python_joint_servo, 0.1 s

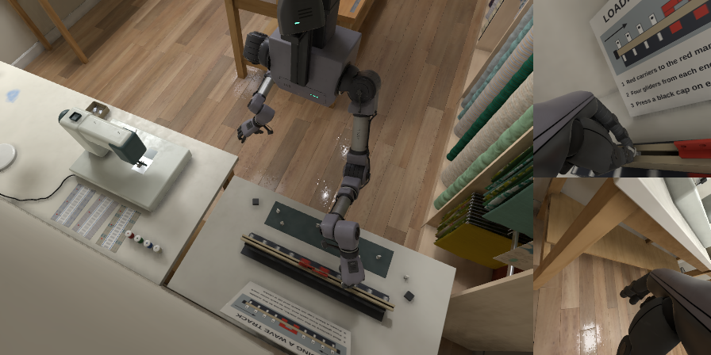R joints -53 5 134 150 72 -135, 105 -269 798, -30 -15 -94, 75 -65 -14, 96, tips 15 -12 123, 26 105 124, 5 106 125, -16 106 122, -40 102 103. L joints 24 17 86 -10 -72 34, 604 462 981, 11 11 -99, -80 -58 -15, 0, tips 15 -42 125, 21 -54 125, 5 -44 63, -12 -43 56, -28 -40 51. Torso joints 521. Base. Camera 900 376 2207, -38 -28 -88, -51 86 -5
right.servo_j([-0.924, 0.083, 2.338, 2.615, 1.252, -2.351])
right.gripper.move(0.096)
right.move_thumb(0.015, -0.012, 0.123)
right.move_index(0.026, 0.105, 0.124)
right.move_middle(0.005, 0.106, 0.125)
right.move_ring(-0.016, 0.106, 0.122)
right.move_little(-0.040, 0.102, 0.103)
left.servo_j([0.420, 0.289, 1.494, -0.181, -1.262, 0.592])
left.gripper.move(0.000)
left.move_thumb(0.015, -0.042, 0.125)
left.move_index(0.021, -0.054, 0.125)
left.move_middle(0.005, -0.044, 0.063)
left.move_ring(-0.012, -0.043, 0.056)
left.move_little(-0.028, -0.040, 0.051)
torso.move(0.521)
base.move(0.000, 0.000, 0.000)

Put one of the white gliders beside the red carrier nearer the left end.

right.servo_j([-0.924, 0.085, 2.338, 2.617, 1.252, -2.350])
left.servo_j([0.399, 0.272, 1.542, -0.138, -1.250, 0.506])
left.move_thumb(0.017, -0.047, 0.123)
left.move_index(0.021, -0.049, 0.123)
left.move_middle(0.005, -0.045, 0.063)
left.move_little(-0.027, -0.040, 0.051)
